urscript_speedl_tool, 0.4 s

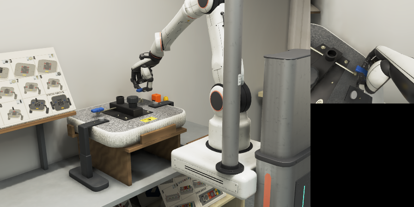R -79 428 1753, -1 100 5, -66 -4 75, 10, tips 24 44 154, 25 85 157, 9 64 89, -14 61 80, -31 60 72. Base. Camera 748, -1 27 96, 100 3 0

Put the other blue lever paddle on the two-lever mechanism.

speedl(in_tool([0.005, 0.002, -0.001, 0.00, 0.00, -0.02]), a=5)
rq_move(255)
set_thumb([0.000, 0.000, 0.000])
set_index([0.000, 0.000, 0.000])
set_middle([0.000, 0.000, 0.000])
set_ring([0.000, 0.000, 0.000])
set_little([0.000, 0.000, 0.000])
set_base([0.000, 0.000, 0.000])
